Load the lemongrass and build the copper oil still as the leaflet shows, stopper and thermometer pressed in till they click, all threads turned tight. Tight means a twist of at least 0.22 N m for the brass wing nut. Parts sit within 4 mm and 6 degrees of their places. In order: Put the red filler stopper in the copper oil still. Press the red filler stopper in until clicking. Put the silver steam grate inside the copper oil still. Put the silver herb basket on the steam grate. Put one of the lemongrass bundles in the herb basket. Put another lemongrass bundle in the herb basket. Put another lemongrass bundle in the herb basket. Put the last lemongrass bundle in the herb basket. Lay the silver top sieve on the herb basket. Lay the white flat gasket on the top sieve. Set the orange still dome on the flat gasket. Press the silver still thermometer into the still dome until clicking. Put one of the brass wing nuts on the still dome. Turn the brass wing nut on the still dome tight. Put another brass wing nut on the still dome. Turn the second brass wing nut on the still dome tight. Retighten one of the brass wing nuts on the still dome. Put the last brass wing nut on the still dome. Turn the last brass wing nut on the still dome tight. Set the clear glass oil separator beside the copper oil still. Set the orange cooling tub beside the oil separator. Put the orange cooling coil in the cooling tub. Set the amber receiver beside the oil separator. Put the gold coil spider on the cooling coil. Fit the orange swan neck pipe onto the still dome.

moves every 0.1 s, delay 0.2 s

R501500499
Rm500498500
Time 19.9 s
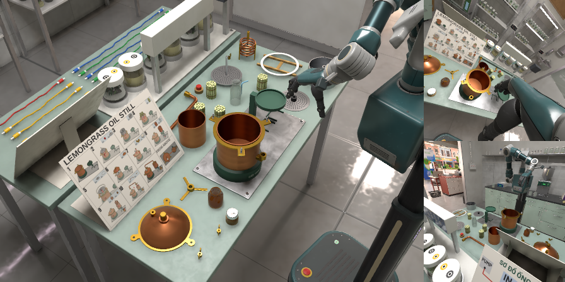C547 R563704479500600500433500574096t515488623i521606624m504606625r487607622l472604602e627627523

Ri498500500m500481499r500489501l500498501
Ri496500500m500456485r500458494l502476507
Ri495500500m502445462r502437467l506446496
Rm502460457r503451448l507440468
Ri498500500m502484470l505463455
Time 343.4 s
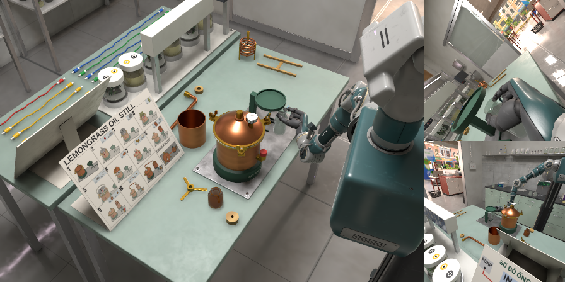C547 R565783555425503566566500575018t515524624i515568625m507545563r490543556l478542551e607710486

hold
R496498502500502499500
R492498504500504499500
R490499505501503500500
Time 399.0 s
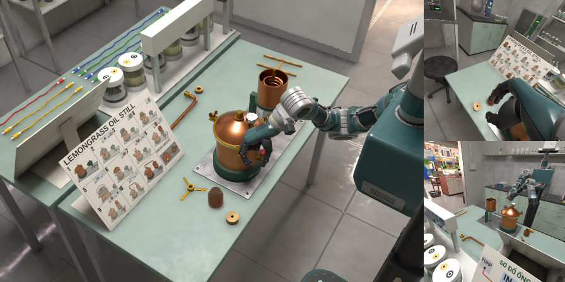C547 R528744458501597474401505514024t515527625i524566625m506567626r490540566l479539559e605750502

hold
hold
R498503497500503500500t500494500i500506501m500506500
R496506495500507501500t500488500i500512501m500511500
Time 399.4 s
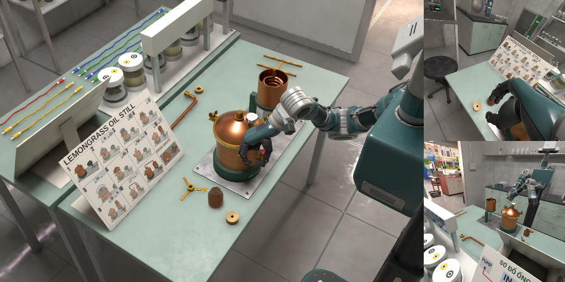C547 R528744458501597474401505514024t515527625i524566625m506567626r490540566l479539559e604750502

R494508493499510502500t500484500i500516500m500515500
R492510493499512502500t500483500i500516500m500516500
R488515491499516502500e501503495
R485520490498519504500e501503496
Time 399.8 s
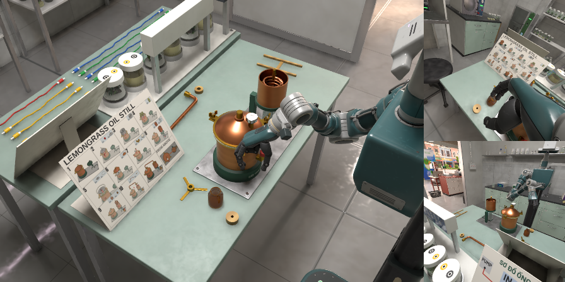C547 R525747456495596473404503527057t515511625i524583626m506583626r490540566l479539559e605753498

R483524491497520505500e502503496
R482528491497521506500e504507491
R480530494496520507500
R480532495495520508500
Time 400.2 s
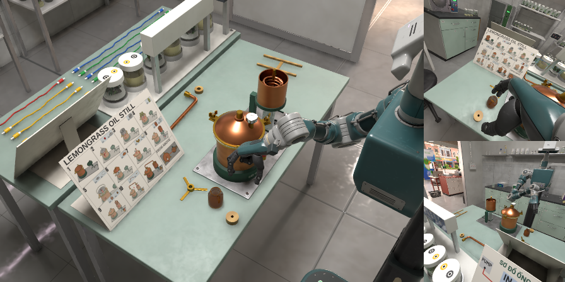C547 R517757453481594473416499554068t515505625i524588626m506588626r490540566l479539559e605754496

R480534497495519509500
R480537498494518510500e514514477
R481539502492517511500e516512480
R482538508490515511500e517510483
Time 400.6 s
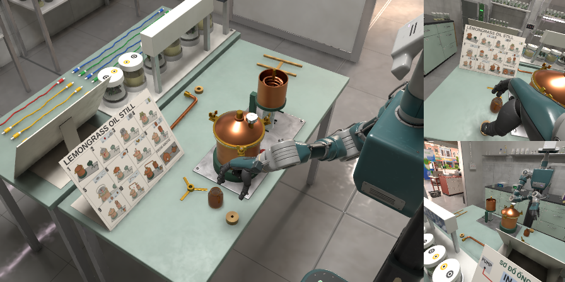C547 R509769452465590473432495573069t515505625i524588626m506589626r490540566l479539559e609759488

R485531523489513511500e518506494
R487522538490511511500e517502505
R490518542492509509500e514500509
R492516535494507507500
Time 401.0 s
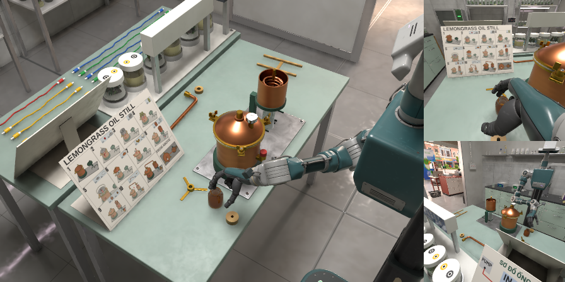C547 R501783459446579471449497586069t515505625i524588626m506589626r490540566l479539559e615763482

R495515520497504504500
R498514508
R500509501
hold
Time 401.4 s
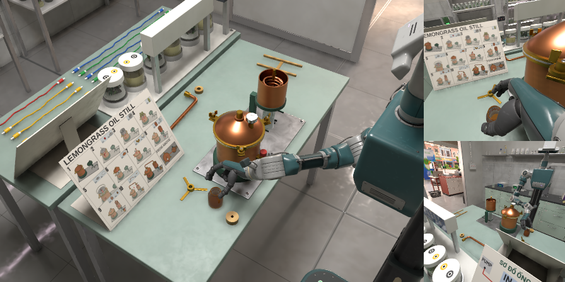C547 R498790471437571470456499590069t515505625i524588626m506589626r490540566l479539559e620763484

hold
R500500499
R500500499499500500500
hold
hold
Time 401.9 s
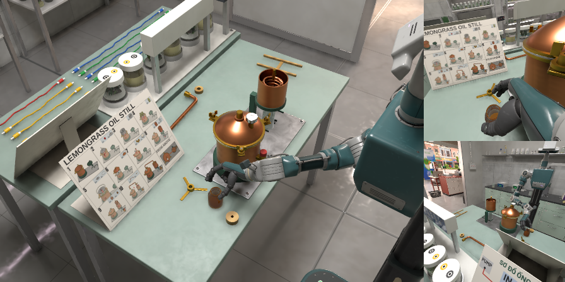C547 R498792471437571470456499590069t515505625i524588626m506589626r490540566l479539559e620763484

hold
hold
hold
R500500500
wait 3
R502509498
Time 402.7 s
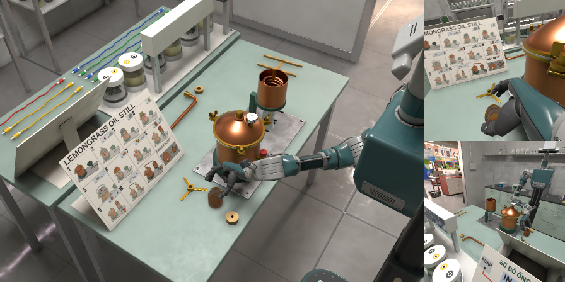C547 R498792472437571469456500590069t515505625i524588626m506589626r490540566l479539559e620763484

R504518497
R503522497
R501520498500500501500e502501498
R500517498
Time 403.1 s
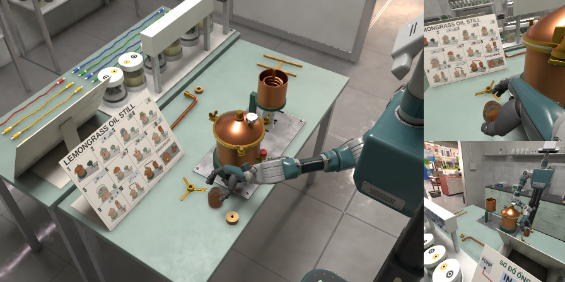C547 R499797471437571469456500590069t515505625i524588626m506589626r490540566l479539559e621764483

R500512499
hold
R501501499
hold
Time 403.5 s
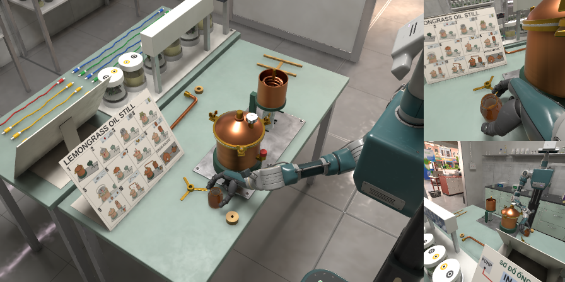C547 R499803471436571469456500590069t515505625i524588626m506589626r490540566l479539559e622764481

R500500499
Rt500501500m500497500
Rt500504500i500497500m500495500
Rm500495500
Rt500504500m500495500
Rt500503500i500497500m500495500
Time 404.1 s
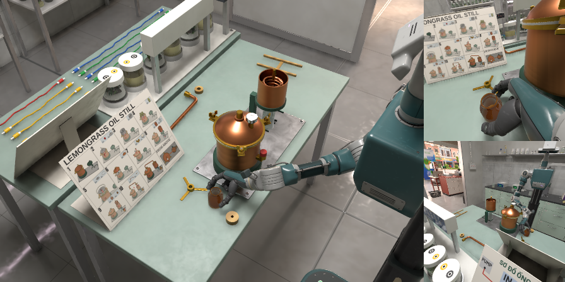C547 R499803471436571469456500590066t515506625i524588626m506586626r490540566l479539559e622764481

Rt500503500i500497500m500495500
Rt500504500i500497500m500494500
Ri500496500m500494500
Rt499504500i500496500m500494500
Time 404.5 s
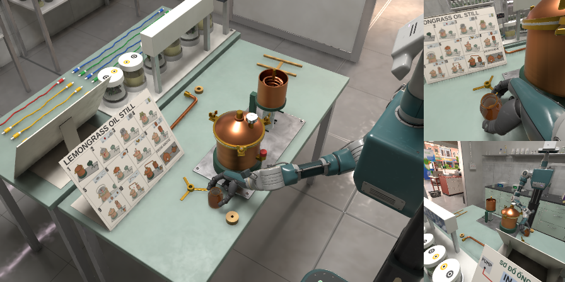C547 R499803471436571469456500590055t515510625i524583626m506579626r490540566l479539559e622764481

Rt499499500i500495500m500499500
Ri500494499m500500499
Ri500494499
Ri500494500
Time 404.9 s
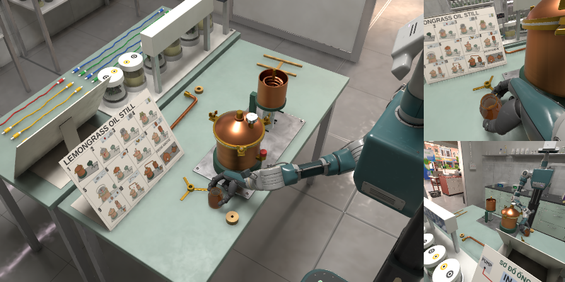C547 R499803471436571469456500590050t515511625i524579626m506576626r490540566l479539559e622764481

Rt500502500i499500500m500499500
Rt501507500i499499500m500497500r500500499
Rt501512499i499497499m500495499r500500497l501500498
Rt501512499i500495499m500495499
